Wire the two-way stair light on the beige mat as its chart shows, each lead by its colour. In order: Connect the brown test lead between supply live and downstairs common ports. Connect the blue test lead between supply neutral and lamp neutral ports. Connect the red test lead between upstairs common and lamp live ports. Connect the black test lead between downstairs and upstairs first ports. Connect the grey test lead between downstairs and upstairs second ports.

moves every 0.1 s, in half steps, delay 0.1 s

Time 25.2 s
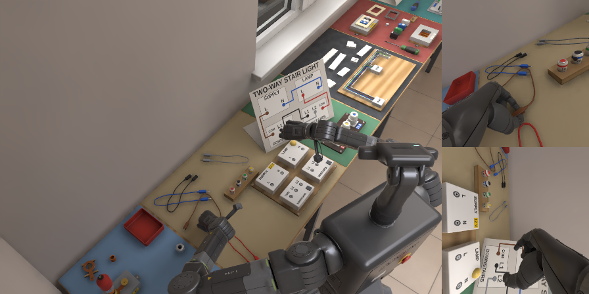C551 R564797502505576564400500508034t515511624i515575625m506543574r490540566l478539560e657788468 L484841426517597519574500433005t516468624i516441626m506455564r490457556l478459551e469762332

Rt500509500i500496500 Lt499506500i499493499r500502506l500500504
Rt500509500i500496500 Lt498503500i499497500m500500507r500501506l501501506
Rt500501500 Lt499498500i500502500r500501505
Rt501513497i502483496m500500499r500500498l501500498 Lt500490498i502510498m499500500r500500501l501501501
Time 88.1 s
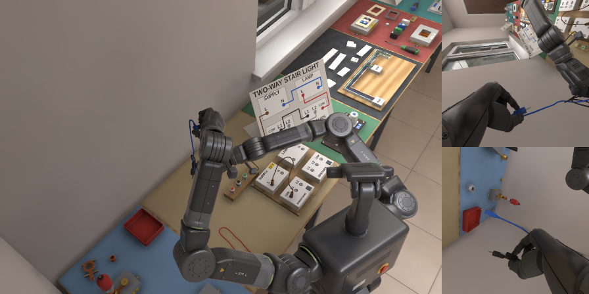C551 R470772446415532541457500410000t515536624i516558625m506544569r491540561l479539555e595751470 L477708435435557550439500421001t517465625i516443626m507455563r490457556l478458551e475736347

R502504499 L504494499
R502516501499500498500m500500497r500501497l500501498e492528506 L504490499e499500502
R499530502497500495500e488548511 L504484499t499491497m500500501e504492499
R499540504496498493500e486560512 L502482499
R497548503497498491500m500500497r500501498l500501499e486552506 L502478499
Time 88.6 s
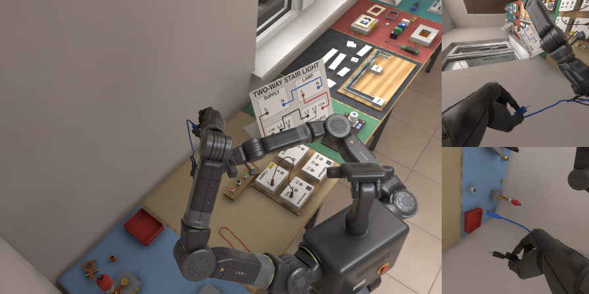C551 R469775446415534541457500410000t515536624i516558625m506544566r490541558l479540552e595756471 L477707435435557550439500421001t517465625i516443626m507455563r490457556l478458551e476735347

R496554501497498491500e485546502 L504476499
R495560503497498491500 L504470499
R496566505495498488500m500501499r499501499l500501499 L504470499
R496568505493498488500 L504468499t500494498i501505498e508490521
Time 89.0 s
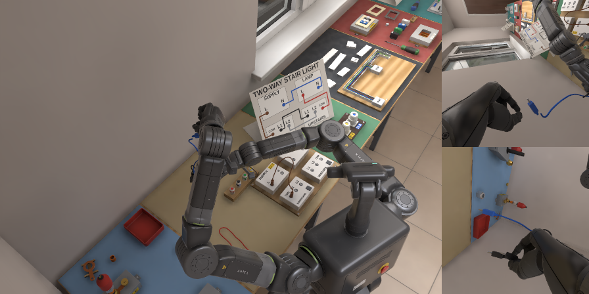C551 R468786447417540539458500409000t515536624i516558625m507544563r490542556l478541551e592765472 L477703435435557550439500421000t516460623i517448624m507455563r490457556l478458551e478732348

R494572505493498488500 L504468499t499502501i499497501m499502511r500503510l501503509e507490525
R493576504493498488500 L502468499t500500502i500500502e510488522
R493574504495498488500 L502468499t500499501r500502509
R494574505496498486500 L505468497t500497500i500503500
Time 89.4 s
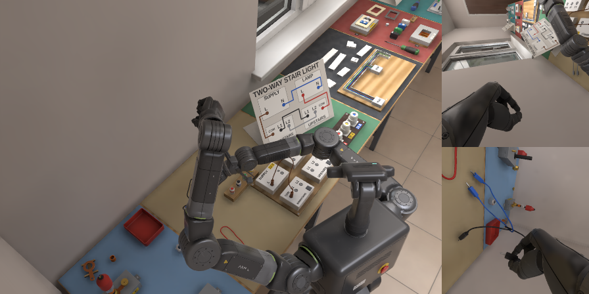C551 R467801448420549535459500409000t515537624i516558625m507545563r490543556l478542551e589775471 L477697435435557550439500421000t515461624i516446625m506457571r490460563l478461557e480730353

R494570505495498488500 L507468498t500496499i501506498
R496562505495498488500 L505470497t501489497i502512496m500500498r500500498l500499498
R498536501 L504482499t501494498i501505498m501500497r500500497l501500497
R501510498499500498500 Lt500495499i500501500
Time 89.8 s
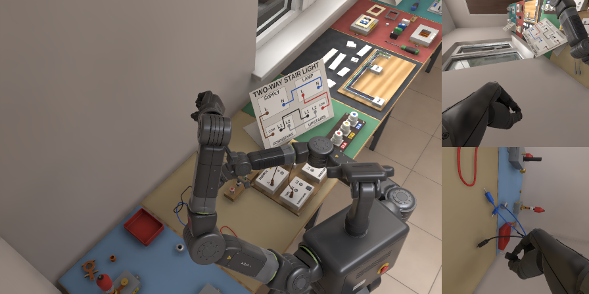C551 R465816449424557532461500408000t515537624i516558625m507545563r490543556l478542551e586785469 L477692435435557550439500421000t515461625i517450625m506457574r490460566l478461559e483726355

Lt500496499i500499500m500500499r500500499l500500499
Lt500496499m500500501r500500501l500500501
Lt500495499i500501500
Lt500497499i500499500
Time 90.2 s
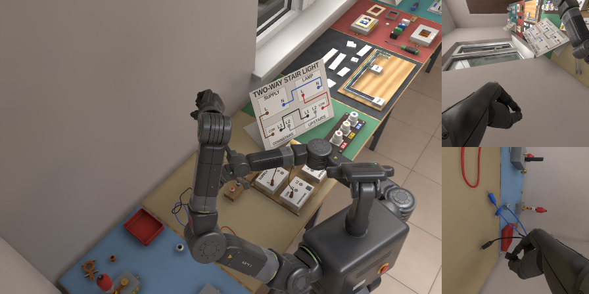C551 R465817449425558532461500408000t515537624i516558625m507545563r490543556l478542551e585786468 L477691435435557550439500421000t515461625i517450625m506457572r490460563l479461557e483726355

Lt500496499i500500499m500500501r500500501l500500501
Lt501494498i501505498m500500499r500500499l500500499
L502500499m500500498
L493520496500502500500t501500499i500500501m500500499
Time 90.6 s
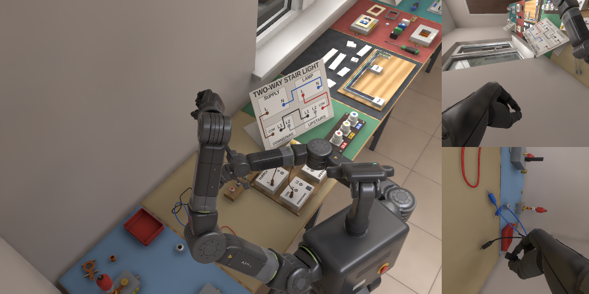C551 R465817449425558532461500408000t515537624i516558625m507545563r490543556l478542551e585786468 L477691435435557550439500421000t514459625i517448625m506457573r490460565l478461558e483726355

L479546494499502498500t500510500i499490501m500500501r500500501l501500501
L459582492495506496500t500516500i498484500m500500503r500500502
L444608492493508494500t500515500l500500502
L436622489492510491500r500500502e447588453
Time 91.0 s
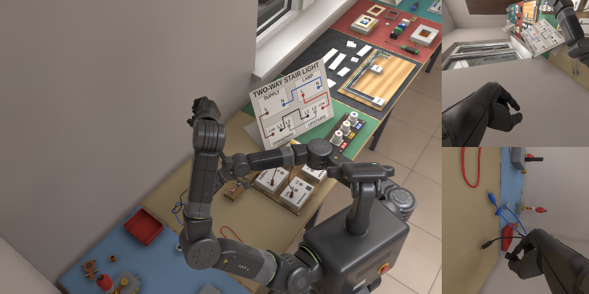C551 R465817449425558532461500408000t515537624i516558625m507545563r490543556l478542551e585786468 L473699434436559550438500422002t515466624i516441626m506457573r490460565l479461558e478732352

L437622488492512491500r500500501l500500501e457586450
L439620488490512491500t500501500e466582452
L441622489490514491500i500499500e473578459
L438622490490514491500e480570461
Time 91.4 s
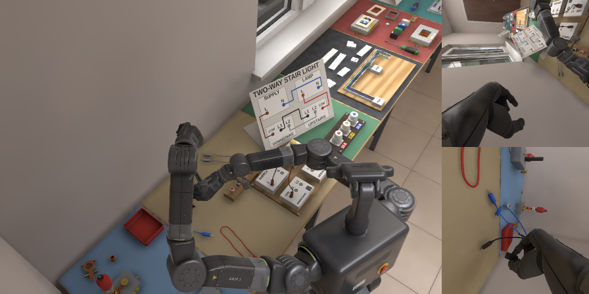C551 R465817449425558532461500408000t515537624i516558625m507545563r490543556l478542551e586786468 L460724432443564551432499426016t515475624i515432626m507457574r490460566l479461560e469749343

L436624489490514491500
L436622489490512491500
L438622490490512491500
L438622490492512491500
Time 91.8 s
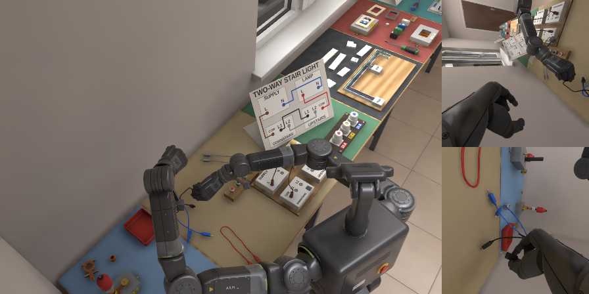C551 R465817449425558532461500408000t515537624i516558625m507545563r490543556l478542551e586786468 L448749431452571552426499433016t515475624i515431626m507457574r490460566l479461560e466762336

L440618491493510494500t500499500
L448598491495506494500
L465570492497504497500e500516492
L483538495e502504492
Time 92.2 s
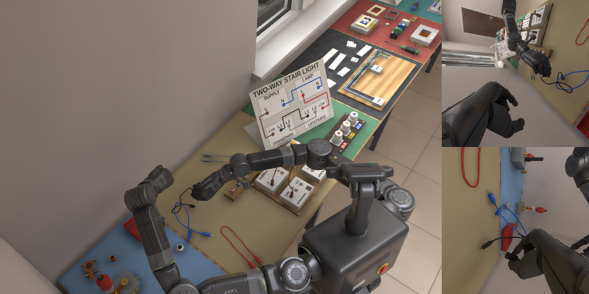C551 R465817449425558532461500408000t515537624i516558625m507545563r490543556l478542551e586786468 L436772429459576551422500438016t515475624i515431626m507457574r490460566l479461560e465771332

hold
hold
hold
R502498499
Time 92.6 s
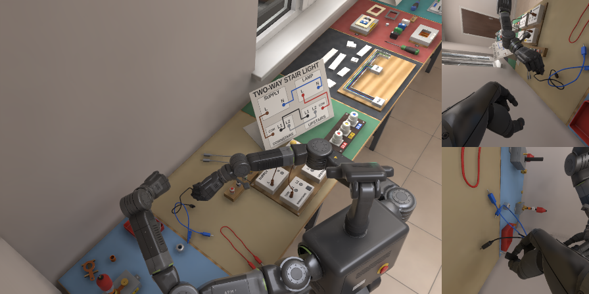C551 R465817449425558532461500408000t515537624i516558625m507545563r490543556l478542551e586786468 L434777428460576551421500439015t515475624i515431626m507457574r490460566l479461560e465771331

R502500499 L502494499
R502500499e497502491 L505486497e497506510
Re498498487 L505476497e496504513
Re497492482 L505468497e498498514
Re498492479 L502462499e500488515
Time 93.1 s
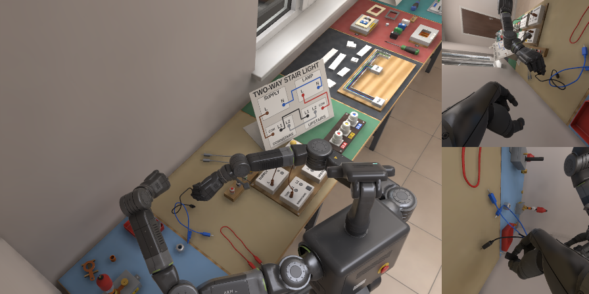C551 R465817449425558532461500408000t515537624i516558625m507545563r490543556l478542551e586786468 L434775428460576551421500439015t515475624i515431626m507457574r490460566l479461560e465772332

Re497492474 L502458499e499482516
Re498490472 L504456501e501478517
Re498490472 L504458499e501480517
Re498488472 L504460501e501482519
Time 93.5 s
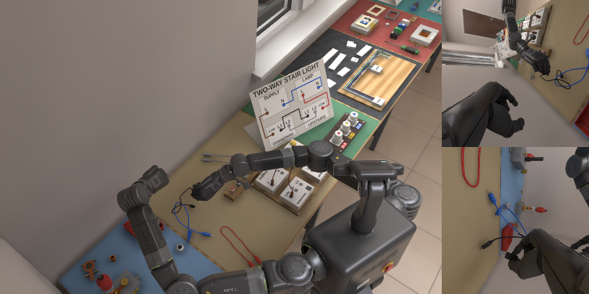C551 R465817449425558532461500408000t515537624i516558625m507545563r490543556l478542551e586784464 L434767428460576551421500439015t515475624i515431626m507457574r490460566l479461560e465769335

Re497490474 L502464501e503486520
R504496499e496490478 L502470501e502490521
Re496492484 L502478501e502500521
R502494499 Le499508523
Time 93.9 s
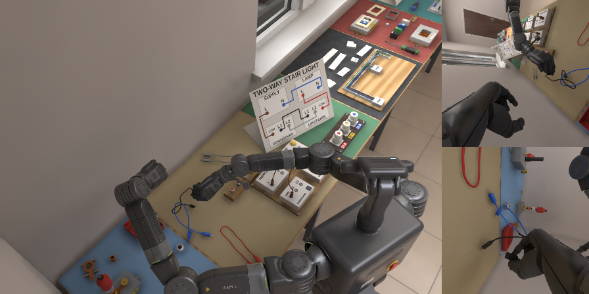C551 R465818449425558532461500408000t515537624i516558625m507545563r490543556l478542551e586782459 L434761428460576551421500439015t515475624i515431626m507457574r490460566l479461560e465766339

Le499512518
R502496499
L502496499500500500500
L504494499
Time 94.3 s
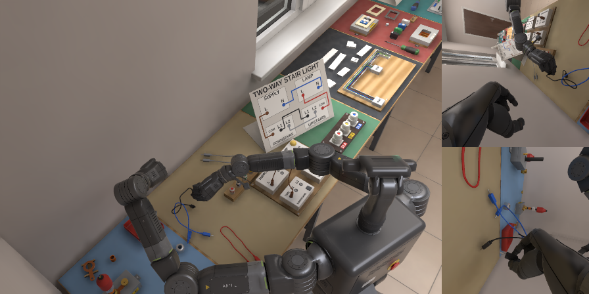C551 R465818449425558532461500408000t515537624i516558625m507545563r490543556l478542551e586781459 L433760428460576551421500439015t515475624i515431626m507457574r490460566l479461560e465767342

hold
L507496498498498499500
L522496483495490496500
L539496468492480493500
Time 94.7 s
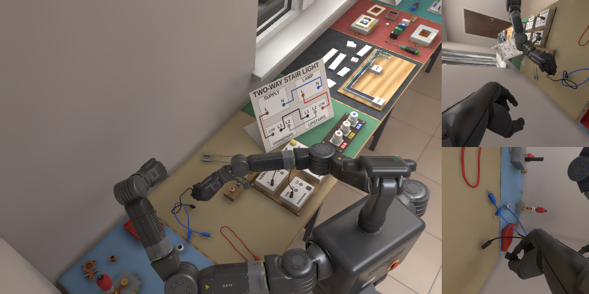C551 R465817449425558532461500408000t515537624i516558625m507545563r490543556l478542551e586781459 L434760428461577551421500438015t515475624i515431626m507457574r490460566l479461560e465767342

L559496449488464486500
L572500440483452480500
L573506436480444475500
L567512443481442472500
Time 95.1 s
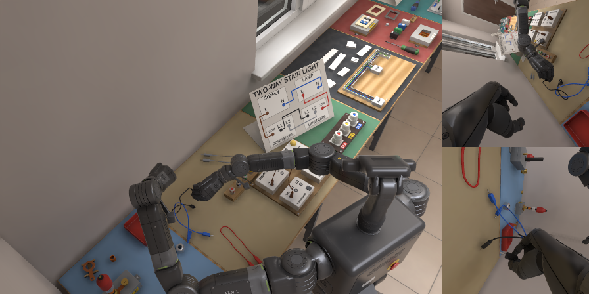C551 R465817449425558532461500408000t515537624i516558625m507545563r490543556l478542551e586781459 L443760419458584535436500423015t515475624i515431626m507457574r490460566l479461560e466766331

L557518448484440468500
L552524451487440465500
L545532453492440464500
L540538458496440465500
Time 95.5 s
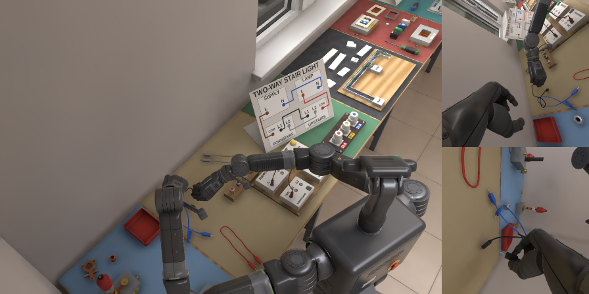C551 R465817449425558532461500408000t515537624i516558625m507545563r490543556l478542551e586781459 L455764408467594510471500404015t515475624i515431626m507457574r490460566l479461560e469763320

L532546464498440466500
L526554468500438465500
L518560474504438464500
L510564480508438465500
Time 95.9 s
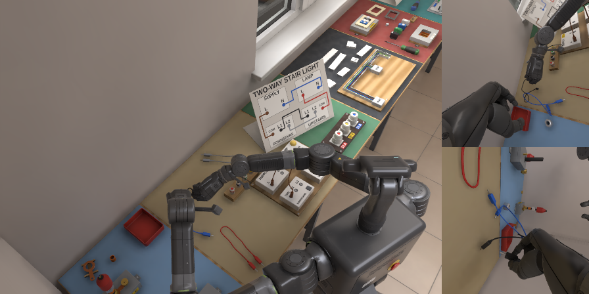C551 R465817448425558532461500408000t515537624i516558625m507545563r490543556l478542551e586781459 L461774400487599499511500401015t515475624i515431626m507457574r490460566l479461560e475759307

L505566485514440469500e541466445
L501570490515440469500
L498572493519440472500
L495574496521438473500
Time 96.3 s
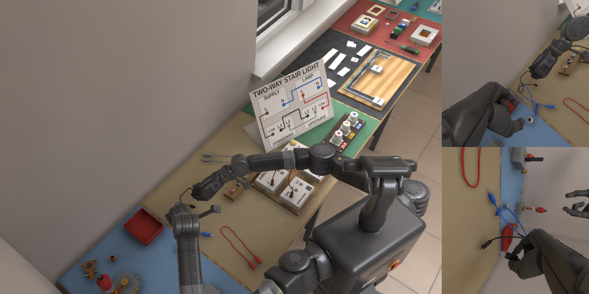C551 R465817449425558532461500408000t515537624i516558625m507545563r490543556l478542551e586781458 L463787397509599506550500413015t515475624i515431626m507457574r490460566l479461560e482752297

L494576500524438476500
L491578503525440478500
L489584507528440481500
L488588511530440484500
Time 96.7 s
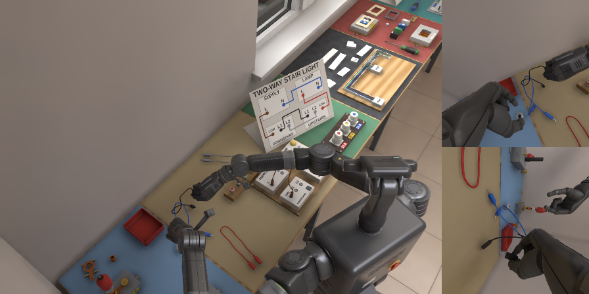C551 R465817448425558532461500408000t515537624i516558625m507545563r490543556l478542551e586781458 L462802398520594526580500440015t515475624i515431626m507457574r490460566l479461560e486748293

L488596519531442486500
L486598525530446490500
L489588530522462496500
L493568529513478500500
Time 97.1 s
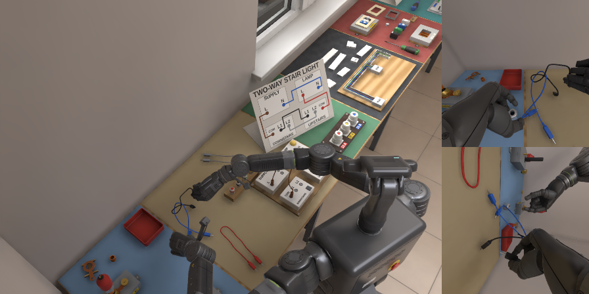C551 R465817448425558532461500408000t515537624i516558625m507545563r490543556l478542551e586781458 L459821402514585551597499475015t515475624i515431626m507457574r490460566l479461560e482754297

L498538520
hold
L502498501
hold
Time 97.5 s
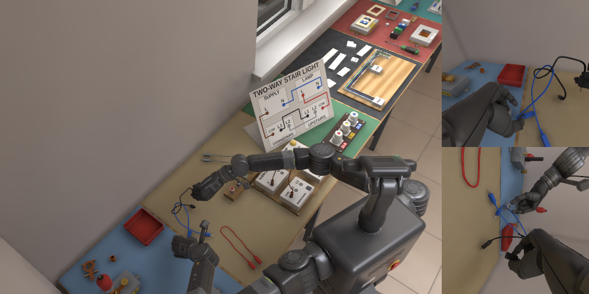C551 R465817449425558532461500408000t515537624i516558625m507545563r490543556l478542551e586781458 L457831406509582557599500484015t515475624i515431626m507457574r490460566l479461560e477760303

hold
L503514511
L503530524
L504542530
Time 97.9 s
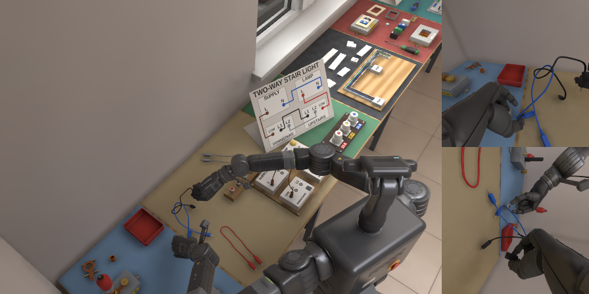C551 R465817448425558532461500408000t515537624i516558625m507545563r490543556l478542551e586781458 L458831406509582557599500484015t515475624i515431626m507457574r490460566l479461560e477760304

L504540530500498500500
L505534525
L507524519
L503514509
